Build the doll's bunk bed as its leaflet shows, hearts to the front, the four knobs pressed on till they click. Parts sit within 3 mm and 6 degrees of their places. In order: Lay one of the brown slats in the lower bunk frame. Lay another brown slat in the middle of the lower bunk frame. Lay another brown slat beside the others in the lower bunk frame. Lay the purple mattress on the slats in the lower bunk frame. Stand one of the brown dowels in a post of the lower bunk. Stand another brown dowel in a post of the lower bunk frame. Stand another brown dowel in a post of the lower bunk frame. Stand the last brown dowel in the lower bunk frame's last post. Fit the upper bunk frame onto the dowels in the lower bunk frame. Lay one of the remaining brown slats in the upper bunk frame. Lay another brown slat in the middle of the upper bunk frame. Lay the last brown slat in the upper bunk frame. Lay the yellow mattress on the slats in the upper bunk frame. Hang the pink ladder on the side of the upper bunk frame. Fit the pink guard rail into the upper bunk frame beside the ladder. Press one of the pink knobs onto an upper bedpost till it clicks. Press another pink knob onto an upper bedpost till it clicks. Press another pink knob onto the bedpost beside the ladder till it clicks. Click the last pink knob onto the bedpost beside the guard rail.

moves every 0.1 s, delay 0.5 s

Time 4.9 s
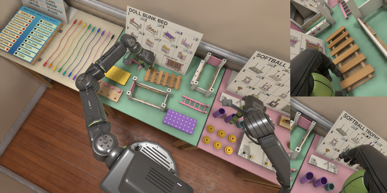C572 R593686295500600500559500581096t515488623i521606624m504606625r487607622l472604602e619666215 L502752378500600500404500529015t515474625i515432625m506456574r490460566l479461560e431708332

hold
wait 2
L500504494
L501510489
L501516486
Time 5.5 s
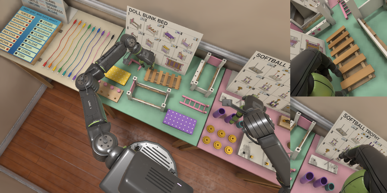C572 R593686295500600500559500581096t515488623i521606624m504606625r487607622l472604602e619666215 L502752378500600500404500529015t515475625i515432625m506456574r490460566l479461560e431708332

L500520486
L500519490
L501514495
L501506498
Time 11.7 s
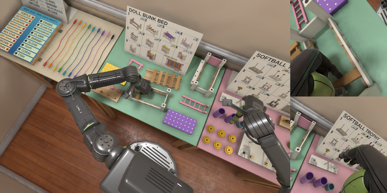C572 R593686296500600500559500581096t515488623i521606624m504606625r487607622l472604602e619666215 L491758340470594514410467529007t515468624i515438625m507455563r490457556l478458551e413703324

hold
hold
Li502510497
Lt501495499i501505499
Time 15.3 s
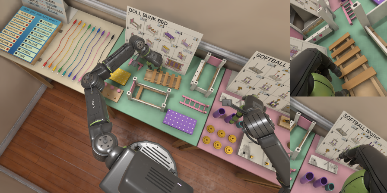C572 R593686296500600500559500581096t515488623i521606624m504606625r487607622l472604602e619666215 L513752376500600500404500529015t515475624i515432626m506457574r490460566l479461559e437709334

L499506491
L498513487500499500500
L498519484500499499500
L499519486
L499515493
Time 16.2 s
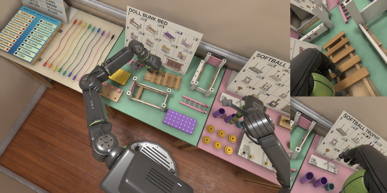C572 R593686295500600500559500581096t515488623i521606624m504606625r487607622l472604602e619666215 L512759370501600500404501529015t515475624i515432626m506457574r490460566l479461559e432712332

Lt500495500i500505500
Li500506500
Lt500496500i500506500
Lt500496500i500506500
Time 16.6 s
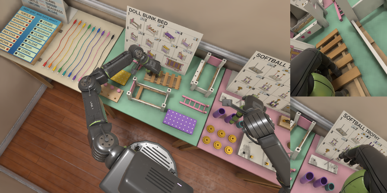C572 R593686296500600500559500581096t515488623i521606624m504606625r487607622l472604602e619666215 L512763369501600500404501528015t515475624i515432626m506457574r490460566l479461559e432714331

Lt500501500i500502500
Lt501496499i501505498
Lt501491497i502509496m500500497r500500497l500499498
Lt501487496i502511496l501500497
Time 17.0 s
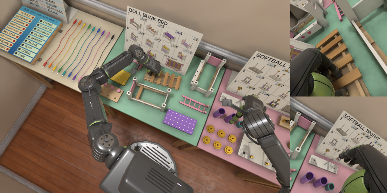C572 R593686295500600500559500581096t515488623i521606624m504606625r487607622l472604602e619666215 L512763369501600500404501529009t515470624i515437626m506457574r490460566l479461559e432714331

Lr500500497l501499497
Lt501489497m500500497r500500497l501499498
Lr500500497l501500498
Lm501500497r500500497l500500498
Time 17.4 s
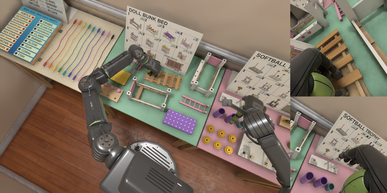C572 R593686295500600500559500581096t515488623i521606624m504606625r487607622l472604602e619666215 L512763369501600500404501528007t515470624i516439625m506456574r490460565l478461559e432713331

Lm500500497r500500497l500500498
L500493499
L500484498m500500497r500499497l500499498e498492501
L499476494501501498500e493489500
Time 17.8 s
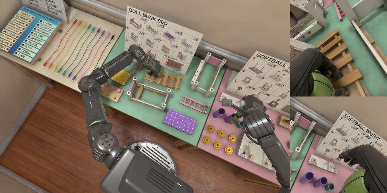C572 R593686295500600500559500581096t515488623i521606624m504606625r487607622l472604602e619666215 L512763369501600500404501528007t515469624i516439625m506456570r490460561l479460555e432713331

L497471487501502495500m500500497l500499498
L493473476501502492500m500499498r499499499
L490480464501502490500
L488488455502503489500
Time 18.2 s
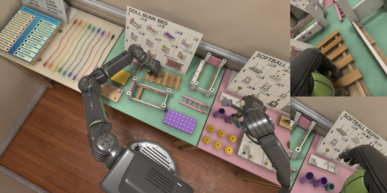C572 R593686296500600500559500581096t515488623i521606624m504606625r487607622l472604602e619666215 L512760369501600500404501528007t515469624i516439625m506456566r490459558l479460553e432712332

L488494449502504488500m500499499r500498499
L489498452502504489500
L490500460501503492500
L494503472500501495500
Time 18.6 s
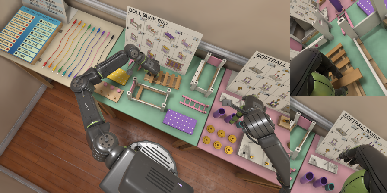C572 R593686295500600500559500581096t515488623i521606624m504606625r487607622l472604602e619666215 L509749359512599502406511531007t515469624i516439625m506455564r490458556l478459551e420708327

L497507484500501497500
L499507493
hold
hold
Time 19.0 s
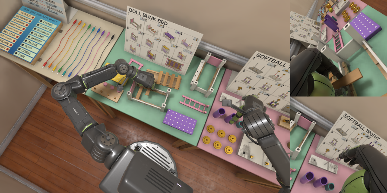C572 R593686295500600500559500581096t515488623i521606624m504606625r487607622l472604602e619666215 L505748340527596504410524537007t515469624i516439625m506454563r490457556l478459551e405701317

hold
L500499498
L501500497499498500500
L502501497498497500500
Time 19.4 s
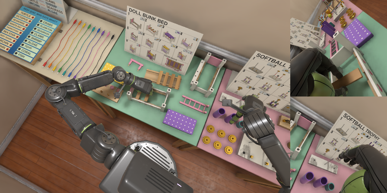C572 R593686296500600500559500581096t515488623i521606624m504606625r487607622l472604602e619666215 L504751336529595504411526537007t515469624i516439625m506454563r490457556l478459551e403700315

L501502498499498500500
L501504499
L500504499
L500504498
L499504497
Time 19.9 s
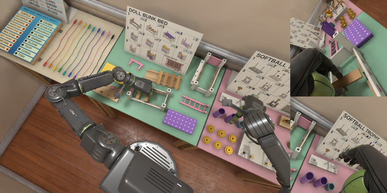C572 R593686295500600500559500581096t515488623i521606624m504606625r487607622l472604602e619666215 L504751335529596503410526536007t515469624i516439625m506454563r490457556l478459551e402700315

L499504497499500500500
L500503498497500501500t502489497i501510497l500499500
L501504499495500502500
L501504500494500502500
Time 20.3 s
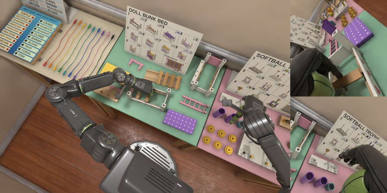C572 R593686295500600500559500581096t515488623i521606624m504606625r487607622l472604602e619666215 L504753335529596503410527534007t515469624i516439625m506454563r490457556l478459551e403700315

L501504501494500502500
L501504501495500502500
L500502500496500502500
L498500500
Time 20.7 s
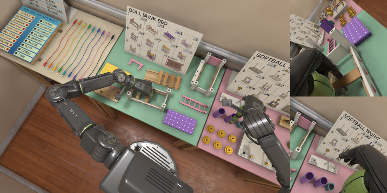C572 R593686295500600500559500581096t515488623i521606624m504606625r487607622l472604602e619666215 L504755335528596500410527533007t515469624i516439625m506454563r490457556l478458551e403702316

L499499499502500507500
L502500497506500516500
L503499498506500515500
L502499499503499508500
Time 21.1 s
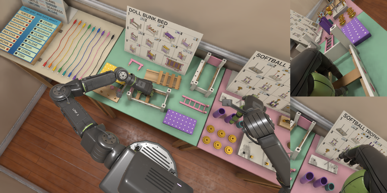C572 R593686296500600500559500581096t515488623i521606624m504606625r487607622l472604602e619666215 L504758335525596491409527531007t516469624i515439625m506454563r490457556l478458551e406704317

hold
hold
Lt502490497
L500498499t501495499i501505499
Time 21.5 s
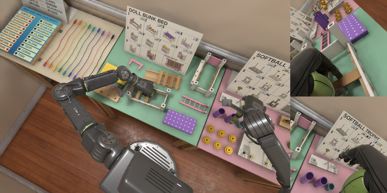C572 R593686295500600500559500581096t515488623i521606624m504606625r487607622l472604602e619666215 L504758335511599495406512532007t515469624i515439625m506454563r490457556l478458551e409706320

Lt500501500i500499500
Lt500503500i500498500
Lt500504500i500496500
hold
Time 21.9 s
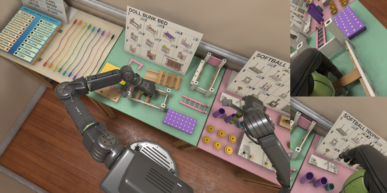C572 R593686295500600500559500581096t515488623i521606624m504606625r487607622l472604602e619666215 L504758335507600497405508531007t515469624i515439625m506454563r490457556l478458551e410706320

Lt500501500i500497500m500500502r500501501l500501501
Lt500501500m500502506r500501502l500500503
L500499499m500502507r500502506l500501504
Lm500500505r500501504l501502506
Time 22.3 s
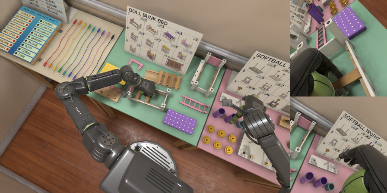C572 R593686295500600500559500581096t515488623i521606624m504606625r487607622l472604602e619666215 L504758335507600497405508531011t515471624i515437625m506454563r490457556l478458551e410706320

Lm500499504r500502506
Lm500499503r500501505l500501502
Ll500500502
Lm500500502r500500502
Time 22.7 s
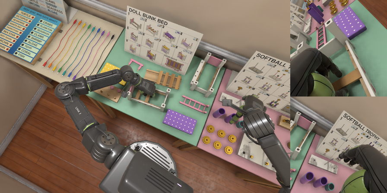C572 R593686295500600500559500581096t515488623i521606624m504606625r487607622l472604602e619666215 L504758335507600497405508531014t515473624i516433626m506456566r490458557l478458553e410706320

L500493499r500500501
L499485501
L502479507m500501501l501501501e503493504
L506478515501500501500e511498509
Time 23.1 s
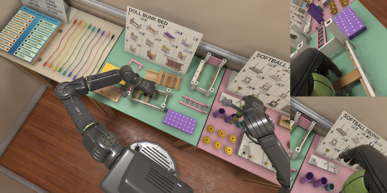C572 R593686295500600500559500581096t515488623i521606624m504606625r487607622l472604602e619666215 L504758335507600497405508531014t515473624i516433626m507456572r490460564l478460558e410706320

L513481527e520506514
L518486538501499502500t500501501i500499500e530509519
L522490545501499503500
L523494548502499503500t500501500i499499500
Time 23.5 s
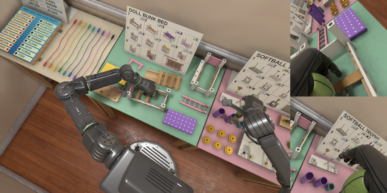C572 R593686295500600500559500581096t515488623i521606624m504606625r487607622l472604602e619666215 L504754336507600497405508531014t515473624i516433626m507456573r490460566l478460559e410704321

L522499545502499502500
R500499498 L519503540502499502500
L515508530
L509512519501499501500
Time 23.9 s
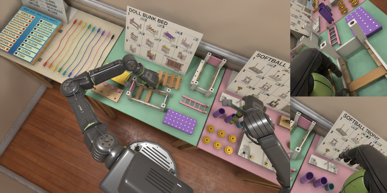C572 R593686295500600500559500581096t515488623i521606624m504606625r487607622l472604602e619666215 L510747350505600498405505531015t515474624i516433626m507457574r490460566l479461560e422707329

L504510509
L501504502
hold
L500499499501500500500
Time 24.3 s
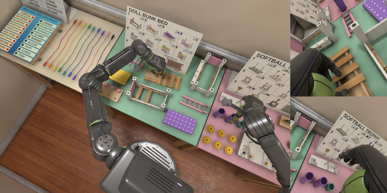C572 R593686296500600500559500581096t515488623i521606624m504606625r487607622l472604602e619666215 L519748369502600499404502530015t515475624i515432625m507457574r490460566l479461560e440710335

hold
L500502496
L500507492
L500514488
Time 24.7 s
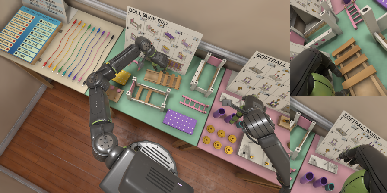C572 R593686295500600500559500581096t515488623i521606624m504606625r487607622l472604602e619666215 L521751373501600499404501529016t515475624i515432625m507457574r490460566l479461560e442711335

L500520484e490505496
L500520487501500500500
L500516493
L499510497
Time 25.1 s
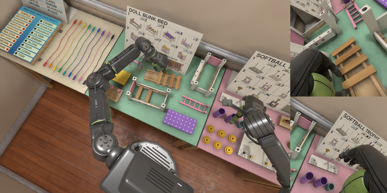C572 R593686295500600500559500581096t515488623i521606624m504606625r487607622l472604602e619666215 L521752372501600500404501529016t515475624i515432625m507457574r490460566l479461560e441712335

hold
hold
Lt500499500i500502500
Lt500495500i500506500
